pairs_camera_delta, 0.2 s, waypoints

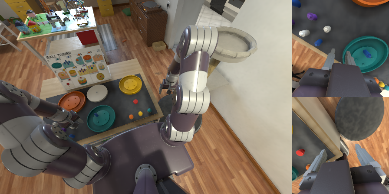R 158 -34 770, 0 51 86, 100 6 -3, 94. L -456 181 701, 1 50 86, 66 -65 37, 35. Base. Camera 1569, 0 -51 -86

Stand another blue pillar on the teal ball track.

R: position x=+0 y=+0 z=+0 | L: position x=-32 y=+35 z=-7 rotation rx=-0.5 ry=-5.0 rz=-7.5 | base forward=+0 left=+0 turn_left=+0.0
